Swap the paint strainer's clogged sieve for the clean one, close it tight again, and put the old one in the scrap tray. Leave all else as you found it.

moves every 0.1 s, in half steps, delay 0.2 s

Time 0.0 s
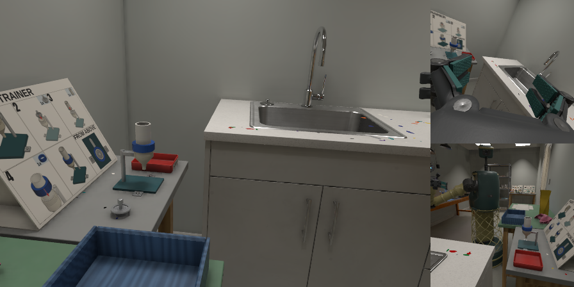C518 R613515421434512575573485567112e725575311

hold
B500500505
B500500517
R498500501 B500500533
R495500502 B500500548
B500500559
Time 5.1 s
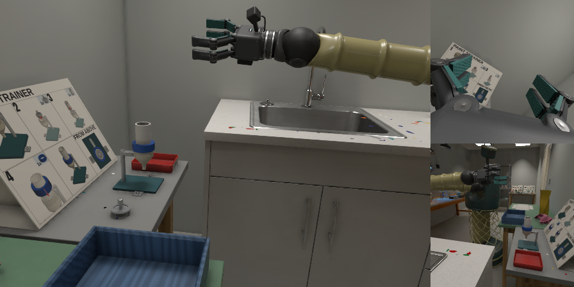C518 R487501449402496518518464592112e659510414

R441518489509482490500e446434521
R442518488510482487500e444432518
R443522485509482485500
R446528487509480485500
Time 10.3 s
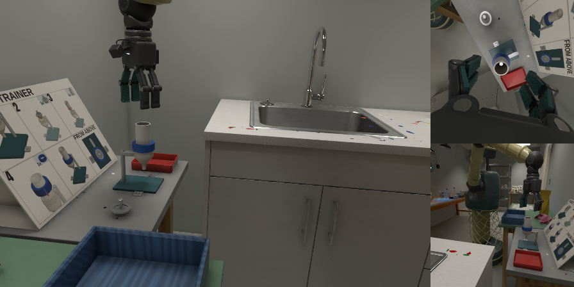C518 R453543456500600500441500581088e539435388

R499502498500588500500
R499504498500590500500
R499506498500586500500e459498466
R499518498500566500500
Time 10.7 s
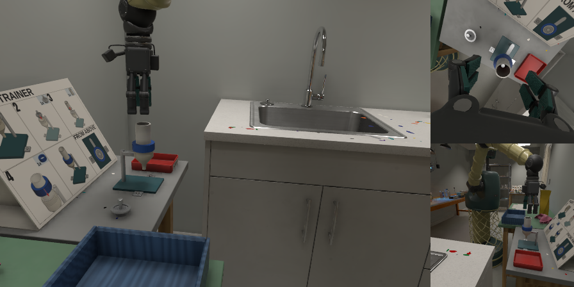C518 R453544456500600500504500600088e529433380

R502532499500548500500e460512478
R500536500500540500500e444516466
R497528499500534500500e438516459
R498512496502520499500
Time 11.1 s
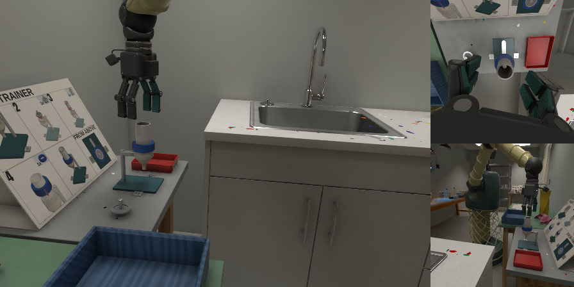C518 R453549456500600499550501587088e520435374

hold
R503500501
R501500502
hold
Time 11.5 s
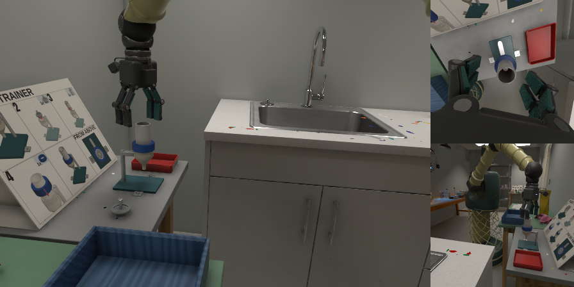C518 R453552455500600500561500579088e515436370

hold
hold
hold
R506520504e486512497
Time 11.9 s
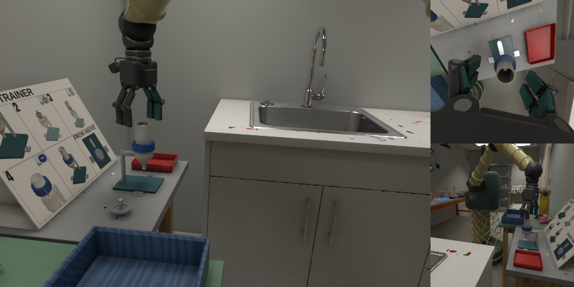C518 R453552455500600500560500580088e515436370

R511540506500500500482e474522496
R506558504e474528505
R502564504500500500500
R502554499
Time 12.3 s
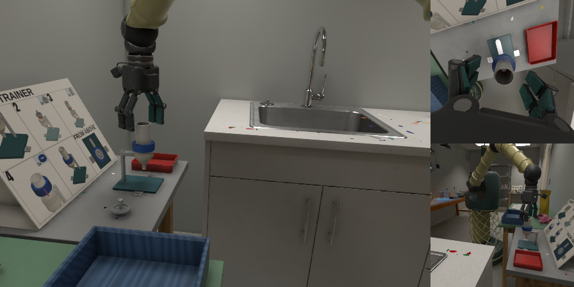C518 R455558457500600500560500580079e511440370

R500534500
R499516498
hold
hold
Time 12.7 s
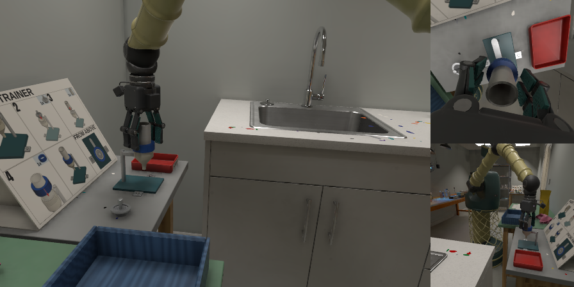C518 R455568457500600499561500580070e509445373

R500498500500500500477
hold
hold
hold
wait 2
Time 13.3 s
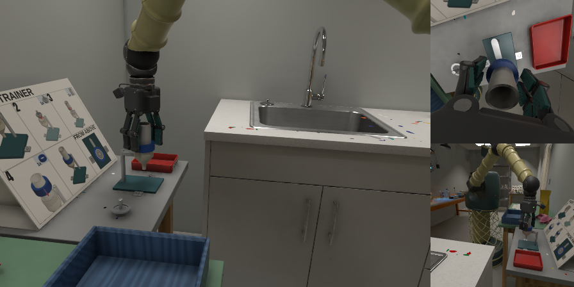C518 R455568457500600500560500580067e509445373

hold
hold
R499498498500454500500
R499498498500408500500
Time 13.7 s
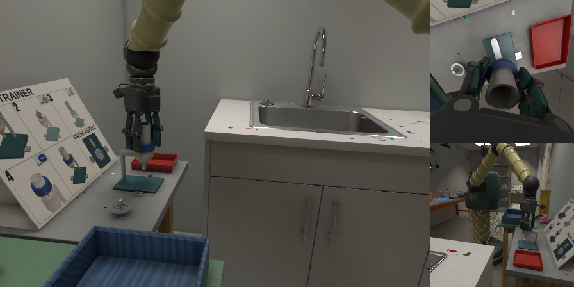C518 R455568457500600500561500580056e509445373

R501498497500390500500e555490546
R501498497500388500500
R501498497500388500500
R499498498500390500500
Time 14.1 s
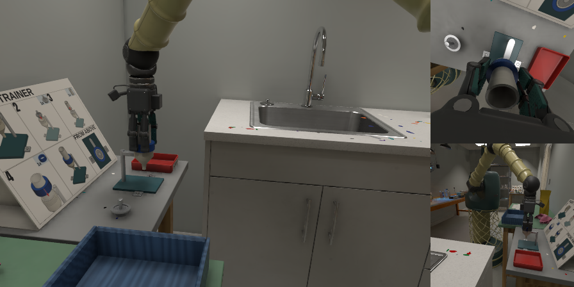C518 R455568457501600500489500599056e519443381

R501498497498392501500e557506549
R501498497498390501500
R502498499498390501500
R501498497498392501500e555518550
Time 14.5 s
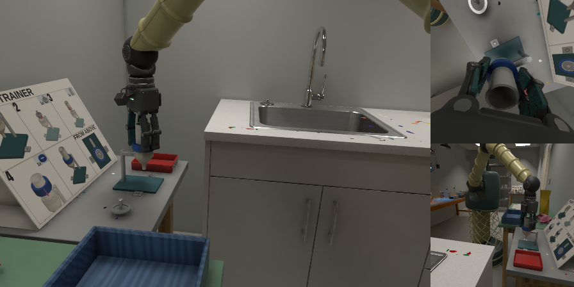C518 R455568457501600501419500558056e530444391

R504498498500392500500
R504498500500390500500
R504498500499390498500e551528546
R504498500499392498500
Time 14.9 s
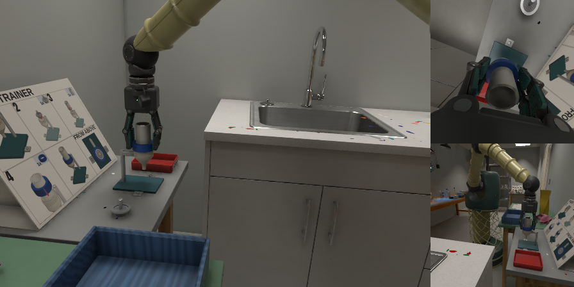C518 R454568457500600501402500478056e540448400

R504498500499392498500
R504498500499390498500
R504498500499390498500e539534535
R504498500502392499500
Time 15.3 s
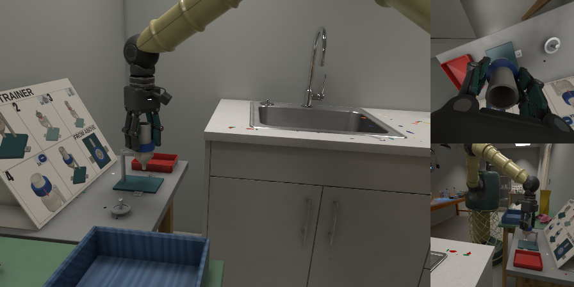C518 R454568457500600500451500413056e550454408

R504498500502392499500
R505498502502392499500e530534528
R505498502502390499500
R505498502502390499500
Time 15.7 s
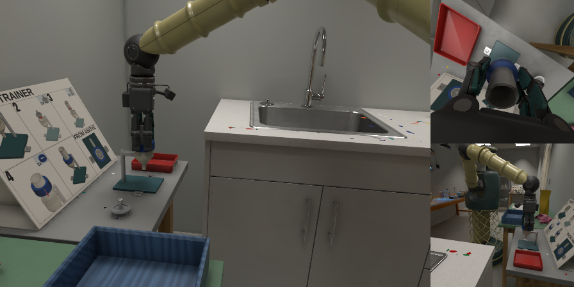C518 R454568456500600500531500405056e556461415

R505498502502394499500e525532522
R505498502502396499500
R505498502500396500500
R503498501500396500500
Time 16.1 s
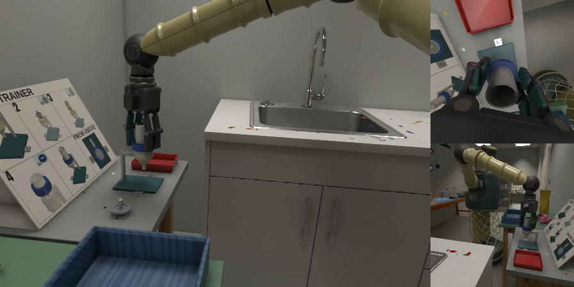C518 R454568456500600500591500459056e561468420

R505498502501396502500e521528517
R503498503500396500500
R503498503500396500500e515528513
R503498501501396502500e521542519
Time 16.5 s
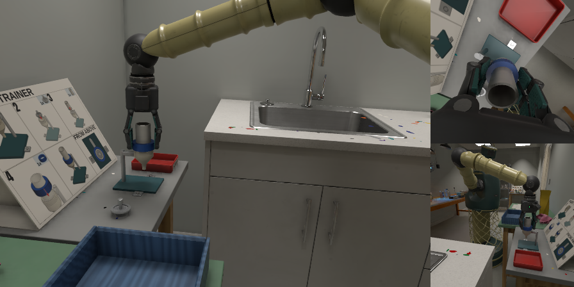C518 R454568456500600499593500536056e564473423

R503498501500402500500e522550521
R503498503500412500526
R503498501500438500500
R502498499500472500500
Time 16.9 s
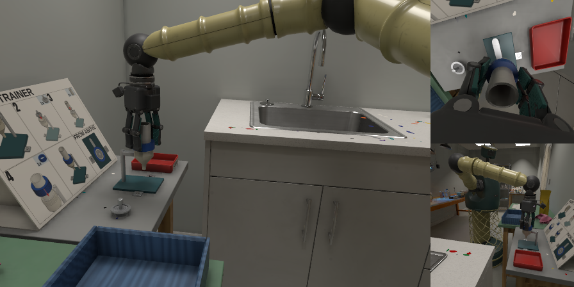C518 R454568457500600500544500590059e567482426

hold
hold
hold
hold
hold
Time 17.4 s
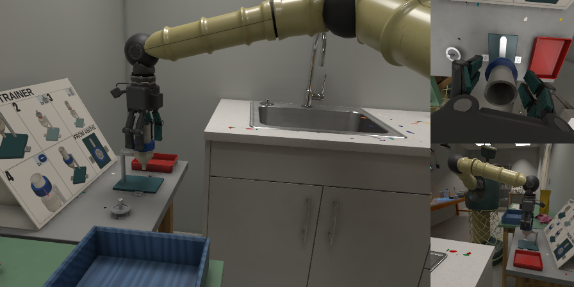C518 R455568457500600500533500594083e568482426

hold
hold
R501498497
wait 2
R499498498500508500500
R499498498500544500500e499496498
R499498498500584500500
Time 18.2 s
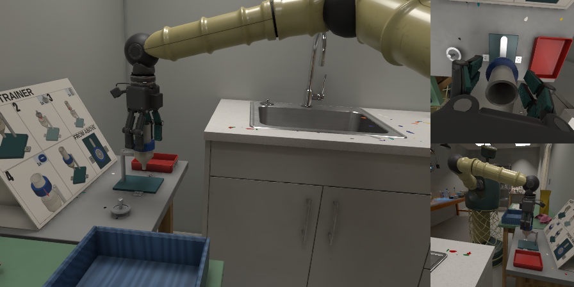C518 R455567456500600499533500594083e568482426

R499500498500602500500e484458483
R497498499500604500500
R499496498500604500500
R502498499500604500500
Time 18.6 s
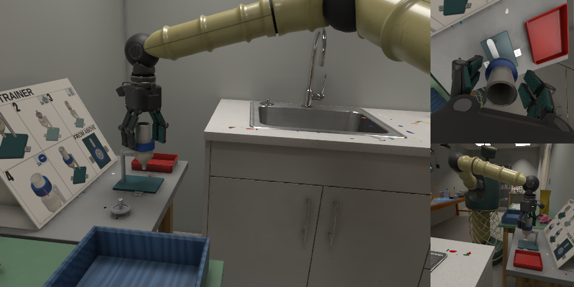C518 R455568457500600499582500557083e565475423

R500500500500604500500e488476488
R497498499500602500500
R499498498500602500500
R501498497500604500500e484472483
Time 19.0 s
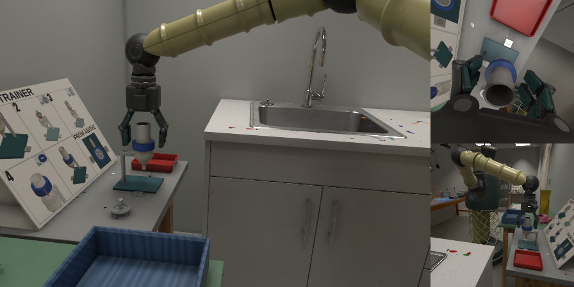C518 R455568457500600500598500480083e562469420

R499498498500606500500
R500500500500608500500
R497498499500608500500e477468477
R499498498500608500500
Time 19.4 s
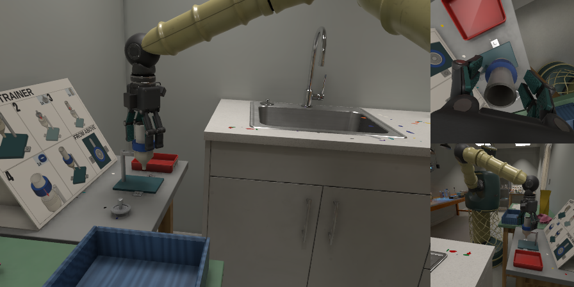C518 R455568457499600500554500416083e558462416

R499498498500608500500e472470475
R499498498500610500500
R501500497500610500500
R499498498500608500500e466470467
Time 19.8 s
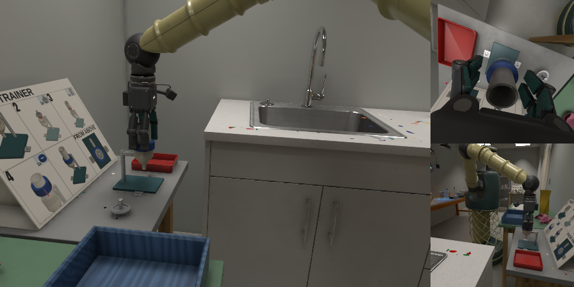C518 R455568456500600500474500403083e552455410

R499498498500608500500
R500498500500610500500
R499498498500608500500e460476463
R499498498500608500500
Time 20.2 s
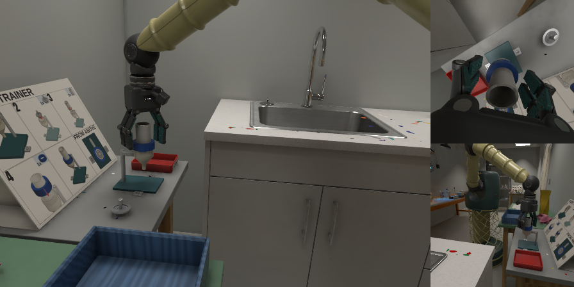C518 R455568456500600500411500455083e543449402

R500500500500608500500
R499498498500608500500e454482459
R498498496500608500500
R499498498500608500500
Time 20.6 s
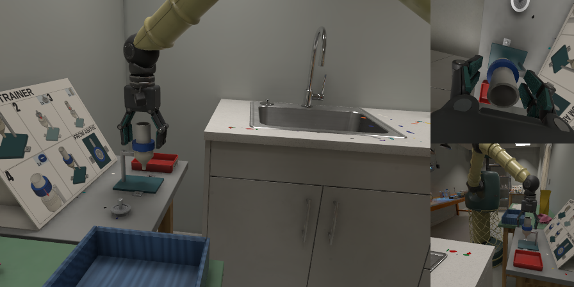C518 R455568457500600500407500536083e533444393

R500500500500608500500
R499500498500608500500e454496459
R499500498500608500486
R500500500500610500500
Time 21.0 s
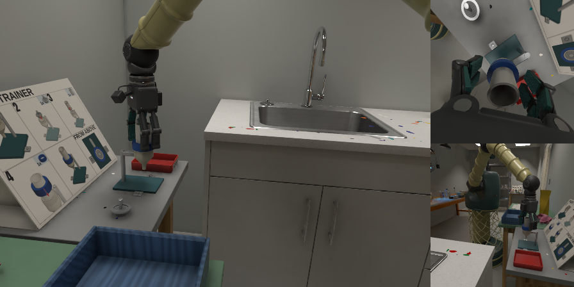C518 R455567456500600500464500593083e522442384

R499498498500604500500
R499498498500592500500
R502500499500566500500e473506477
R500502500500528500500
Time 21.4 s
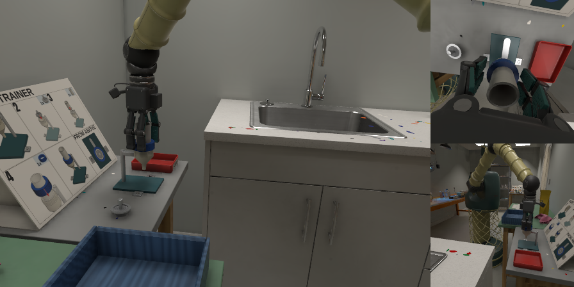C518 R454567456500600499543501590069e512443374

R501500502500506500500
R500498500
R499498498500498500478
hold
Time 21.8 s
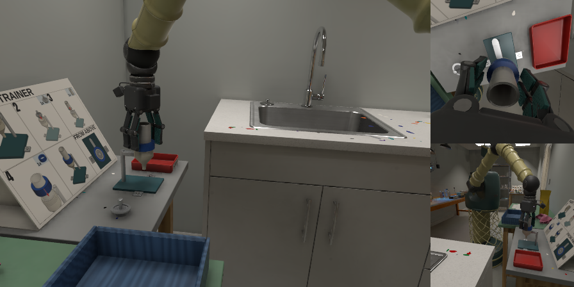C518 R455567457500600499561501579069e510444373

hold
R499502498500500500500
hold
hold
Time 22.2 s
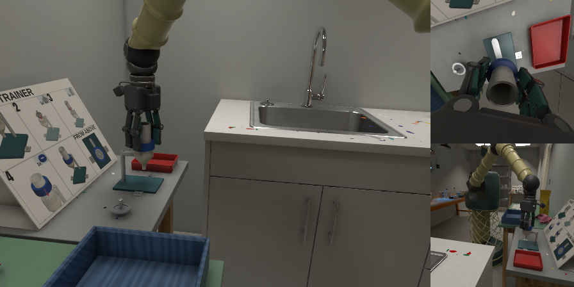C518 R455567457500600499560501580057e510444373

R499502498500454500500
R499500498500408500500
R499500498500390500500e551492546
R499500498500390500500
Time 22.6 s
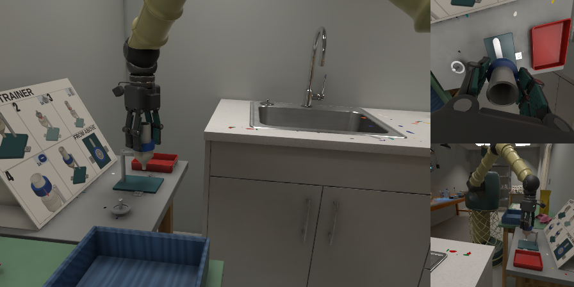C518 R455567457500600500540500592057e515443377

R498500496500390500500e554500548
R498500496500390500500
R498500496500388500500
R498500496500388500500e554512548
